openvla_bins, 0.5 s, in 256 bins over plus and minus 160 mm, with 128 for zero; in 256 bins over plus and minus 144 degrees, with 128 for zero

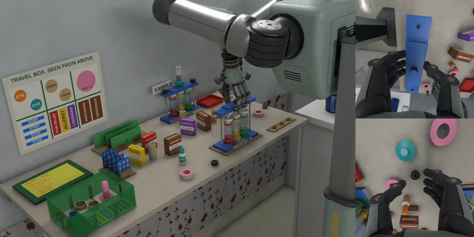R 247 -54 1952, 6 90 42, 67 28 -69, 38, tips 0 -29 145, 23 27 147, 0 27 146, -23 27 146. L 213 -59 1697, 11 91 39, -67 -22 71, 34, tips 0 26 144, 23 -26 146, 0 -26 146, -23 -26 146. Base. Camera 1759, -6 -90 -42

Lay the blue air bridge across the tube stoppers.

128 128 128 128 128 128 77 128 128 128 128 128 128 128 128 128 128 128 128 129 134 131 128 128 128 40 128 128 128 128 128 128 128 128 128 128 128 128 128 128 128
